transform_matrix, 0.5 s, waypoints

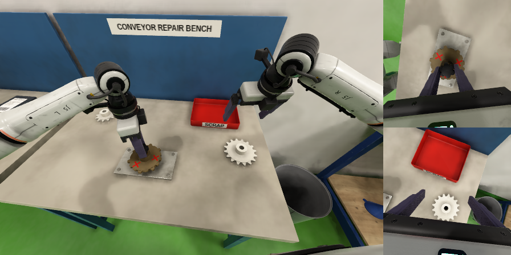R 509 -260 165, 40 -1 -92, -4 -100 0, 128. L 467 118 96, 0 0 -100, 98 18 0, 40. Base. Head -9 45. Camera 151 -12 497, 70 -10 -71, -15 -99 0
right matrix: 0.918 -0.044 0.395 0.509 -0.042 -0.999 -0.015 -0.260 0.395 -0.003 -0.919 0.165; gripper: 0.128
left matrix: -0.177 0.984 -0.003 0.467 0.984 0.177 -0.001 0.118 0.000 -0.003 -1.000 0.096; gripper: 0.040
base: 0.000 0.000 0.000
head: -0.149 0.785

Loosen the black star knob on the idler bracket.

right matrix: 0.918 -0.044 0.395 0.509 -0.042 -0.999 -0.015 -0.260 0.395 -0.003 -0.918 0.165
left matrix: -0.180 0.984 -0.001 0.467 0.984 0.180 -0.001 0.118 -0.001 -0.001 -1.000 0.096; gripper: 0.058
